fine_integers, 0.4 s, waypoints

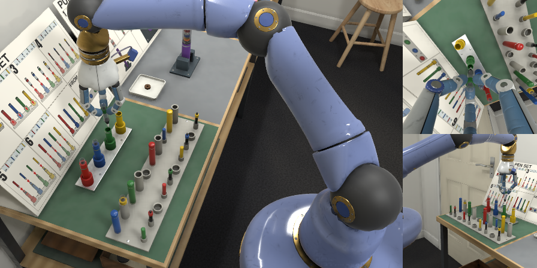R 625 -125 154, 0 0 -100, -50 86 0, 11, tips 0 -13 147, 12 7 146, -12 7 147. Base. Camera 257 420 801, 15 -64 -75, -95 -31 7
62537,-12468,15427,-8176,30298,-49,1114,0,-1279,14667,1220,718,14605,-1169,726,14741,0,0,0

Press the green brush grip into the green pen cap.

62590,-12387,13467,-8179,30297,-52,0,0,-620,14359,541,254,14241,-224,148,14239,-5,-1,0
